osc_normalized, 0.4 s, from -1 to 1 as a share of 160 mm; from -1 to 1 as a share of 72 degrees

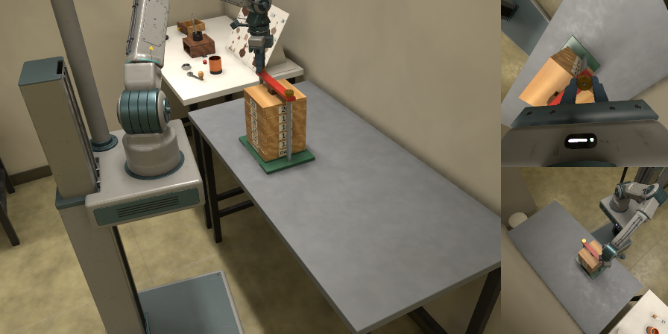R 483 354 289, 0 -1 -100, 54 84 -1, 28. Base. Camera 57 -1076 950, 20 78 -59, 96 -28 -5

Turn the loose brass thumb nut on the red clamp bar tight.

[-0.005, 0.003, -0.001, 0.003, -0.002, -0.630, 1.00, 0.000, 0.000, 0.000]
